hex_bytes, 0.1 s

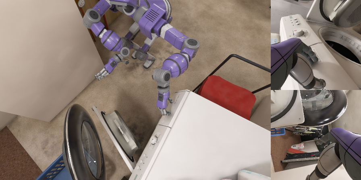R -265 991 469, -82 55 -14, -14 -43 -89, 96, tips 15 -12 123, 21 106 124, 4 106 125, -13 107 122. L 175 888 198, 60 78 -19, 48 -16 86, 50, tips 15 -14 125, 21 -79 126, 4 -79 126, -11 -79 121. Camera 1691, -2 95 32, 100 2 0

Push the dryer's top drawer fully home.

80080080080080080000080080080080080080080080080080080080085A7EA7B780F8168235B080084D8008007C08008007B38008007A6800
